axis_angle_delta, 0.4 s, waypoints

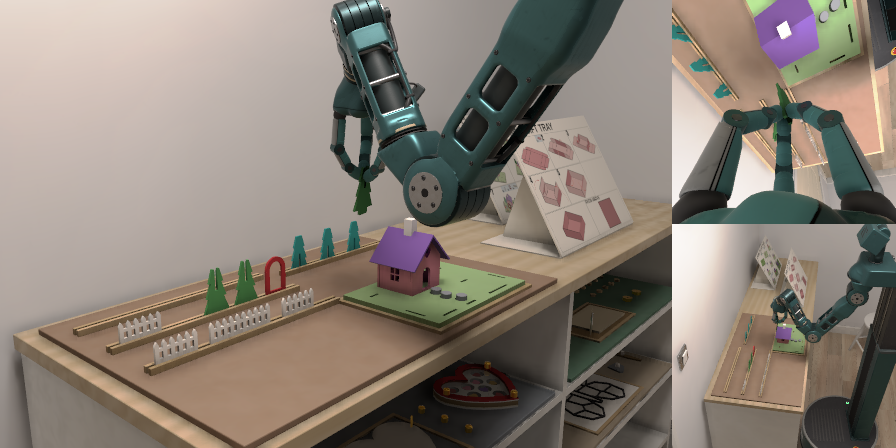R 462 -144 1030, 7 -9 -99, -42 90 -11, 1, tips 0 -8 150, 9 5 152, -7 4 150. Base. Camera -107 744 1193, 56 -80 -23, -82 -57 -1

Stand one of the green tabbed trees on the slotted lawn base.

position: -9.0 -13.7 -1.5; rotation: 0.58 0.74 -0.32 8.0; gripper: 0.1; thumb: 0.0 1.1 -0.6; index: -2.0 -1.2 -1.4; middle: 1.5 -0.8 -1.1
base: 0.0 0.0 0.0
